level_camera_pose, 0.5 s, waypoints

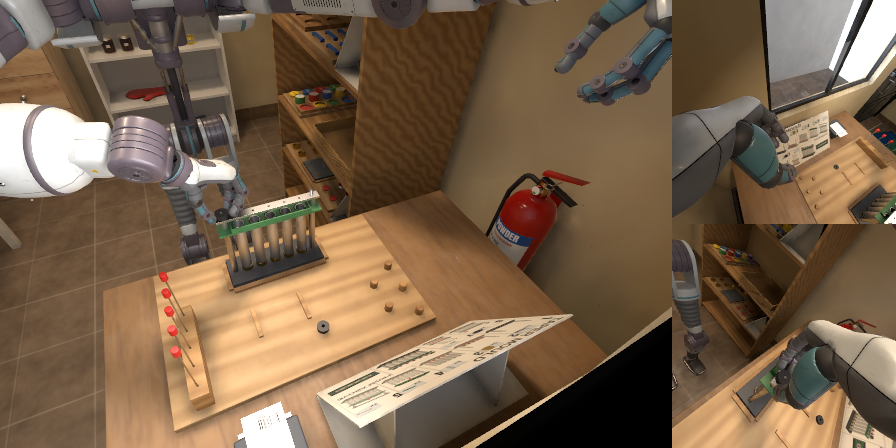R -236 560 589, 1 100 -1, 69 0 73, 27, tips 22 34 153, 33 81 155, 9 81 154. L 371 211 536, -53 85 4, -21 -18 96, 42, tips 22 -27 153, 30 -89 155, 6 -89 154. Base. Camera 807, 3 71 71, 100 -4 0
R441640397501600499569500573027t500500500i500500500m500500500 L593553384447585504479482596042t500500500i500500500m500500500 B500500500

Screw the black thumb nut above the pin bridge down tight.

R441640397500600499584501554006t500510498i499494499m500494498 L592553384447585504479483596042
